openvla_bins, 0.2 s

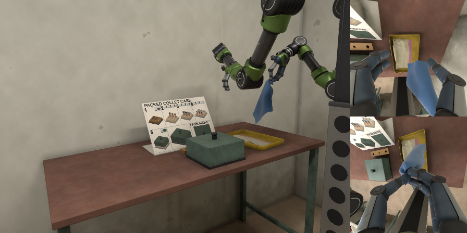R 549 -213 1452, -37 90 24, 83 21 52, 0, tips 0 -7 143, 12 7 145, -12 6 144. L 359 -185 1580, 14 96 24, 88 -24 42, 79, tips 0 49 145, 12 -47 147, -12 -48 147. Base. Camera 474, -4 -98 -20

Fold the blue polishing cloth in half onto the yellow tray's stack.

129 128 128 128 128 128 0 128 128 128 128 128 128 128 128 128 129 128 128 128 128 128 161 128 128 128 128 128 128 128 128 128 128 128 108
